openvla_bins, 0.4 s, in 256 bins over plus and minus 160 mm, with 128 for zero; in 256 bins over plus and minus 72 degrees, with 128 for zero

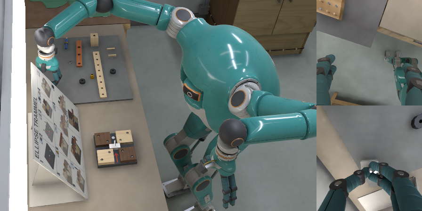R -435 -88 1783, -9 68 73, 98 20 -7, 0, tips 0 -5 145, 12 8 147, -12 4 145. L 171 229 1318, -9 68 73, -46 -68 57, 126, tips 0 75 145, 12 -74 147, -12 -74 147. Base. Camera 1339, 9 -68 -73

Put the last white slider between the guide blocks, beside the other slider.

128 125 125 128 128 128 0 128 128 128 128 128 128 128 128 128 128 128 128 128 128 128 255 128 128 128 128 128 128 128 128 128 128 128 128
